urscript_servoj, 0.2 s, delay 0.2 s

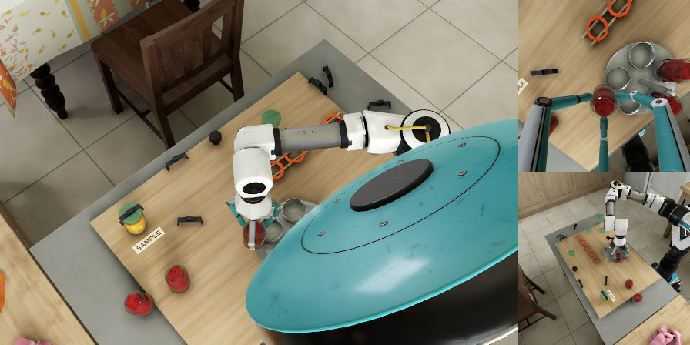R joints 116 55 -106 111 -80 86 39, 473 -197 127, 0 0 -100, -97 -25 0, 51, tips 0 -32 198, 28 17 199, -27 16 199. Torso joints 263. Base. Camera 36 171 1461, 36 -32 -88, -67 -75 0
servoj([2.0195, 0.9667, -1.8558, 1.9409, -1.4008, 1.4945, 0.6880])
rq_move(181)
set_thumb([0.000, -0.032, 0.198])
set_index([0.028, 0.017, 0.199])
set_middle([-0.027, 0.016, 0.199])
set_torso([0.263])
set_base([0.000, 0.000, 0.0000])

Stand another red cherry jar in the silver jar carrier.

servoj([2.0681, 1.2106, -1.8880, 1.8954, -1.4359, 1.5660, 0.6448])
rq_move(202)
set_thumb([0.000, -0.004, 0.191])
set_index([-0.007, -0.003, 0.186])
set_middle([0.008, -0.004, 0.186])
